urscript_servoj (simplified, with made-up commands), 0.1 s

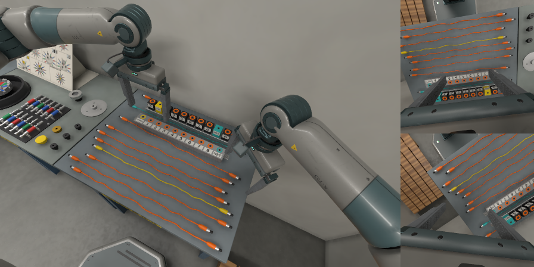R joints 89 56 -83 113 -85 91 -81, 555 -289 184, 1 10 -100, 67 74 8, 128. L joints 95 23 -82 98 -84 99 -104, 593 59 240, 0 0 -100, 0 100 0, 128. Torso joints 713. Base. Camera 263 -250 682, 58 20 -79, 42 -90 8
right: servoj([1.5605, 0.9734, -1.4530, 1.9654, -1.4907, 1.5871, -1.4149])
right: rq_move(0)
left: servoj([1.6515, 0.3943, -1.4310, 1.7091, -1.4748, 1.7296, -1.8139])
left: rq_move(0)
set_torso([0.713])
set_base([0.000, 0.000, 0.0000])

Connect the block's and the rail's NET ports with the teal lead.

right: servoj([1.5943, 0.9481, -1.4924, 1.9737, -1.5946, 1.6648, -1.5315])
left: servoj([1.6446, 0.3953, -1.4349, 1.7129, -1.4815, 1.7239, -1.8127])
set_torso([0.718])
set_base([0.000, 0.000, -0.0003])
